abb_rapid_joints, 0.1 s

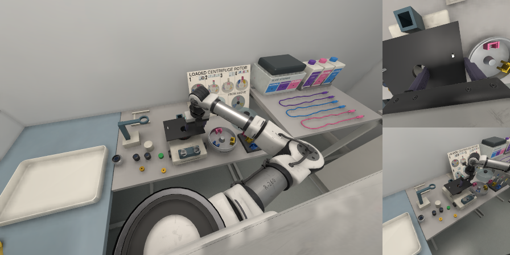R joints 83 84 -89 118 -100 86 36, 670 -178 908, 16 0 -99, -3 -100 0, 80. Torso joints 663. Base. Head -17 50. Camera 243 -23 1450, 61 -19 -77, -30 -95 0
MoveAbsJ [83.2,83.9,-88.7,117.9,-100.0,86.4,36.2], vmax, fine, tool0;
g_MoveTo 79.7;
Set_torso [663.2];
Set_base [0.0,0.0,0.0];
Set_head [-17.3,50.4];

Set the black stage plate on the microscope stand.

MoveAbsJ [83.2,83.9,-88.8,117.8,-100.1,86.3,36.3], vmax, fine, tool0;
g_MoveTo 92.7;
Set_base [0.1,-0.1,0.0];
Set_head [-17.2,50.4];
